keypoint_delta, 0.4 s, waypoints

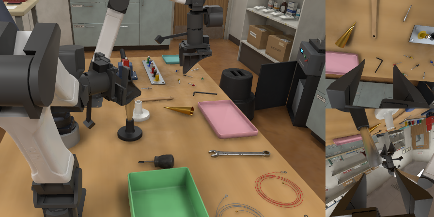R -83 338 740, 68 7 73, -72 -9 69, 75. L 89 376 1033, 7 100 0, -9 1 100, 75. Camera 493, 2 47 88, 100 -4 0

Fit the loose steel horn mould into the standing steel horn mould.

R494452496499497501500492501 L500500500
